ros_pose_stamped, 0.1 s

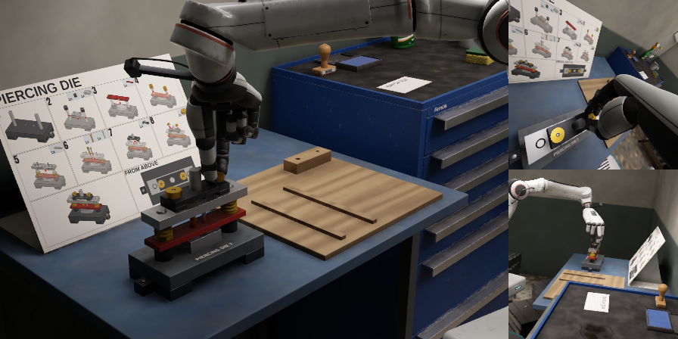R 497 422 167, -1 0 -100, 80 -60 0, 12, tips 22 50 176, 34 79 177, 10 87 179, -14 61 80, -31 60 72. Base. Camera -554 966 645, 80 -47 -38, -51 -86 -1
pose: {position: {x: 0.4973, y: 0.4225, z: 0.1667}, orientation: {x: 0.894, y: 0.449, z: -0.004, w: 0.000}}
gripper: {position: 0.0120}
thumb: {thumb_x: 0.0223, thumb_y: 0.0497, thumb_z: 0.1760}
index: {index_x: 0.0337, index_y: 0.0785, index_z: 0.1769}
middle: {middle_x: 0.0100, middle_y: 0.0874, middle_z: 0.1789}
ring: {ring_x: -0.0141, ring_y: 0.0607, ring_z: 0.0795}
little: {little_x: -0.0314, little_y: 0.0596, little_z: 0.0723}
base: {forward: 0.0000, left: 0.0000, turn_left: 0.000}

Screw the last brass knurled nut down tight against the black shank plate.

pose: {position: {x: 0.4953, y: 0.4190, z: 0.1656}, orientation: {x: 0.896, y: 0.444, z: -0.009, w: 0.001}}
gripper: {position: 0.0000}
thumb: {thumb_x: 0.0273, thumb_y: 0.0802, thumb_z: 0.1647}
index: {index_x: 0.0308, index_y: 0.0678, index_z: 0.1723}
middle: {middle_x: 0.0078, middle_y: 0.0660, middle_z: 0.1690}
ring: {ring_x: -0.0144, ring_y: 0.0605, ring_z: 0.0790}
little: {little_x: -0.0304, little_y: 0.0589, little_z: 0.0721}
base: {forward: 0.0000, left: 0.0001, turn_left: 0.000}
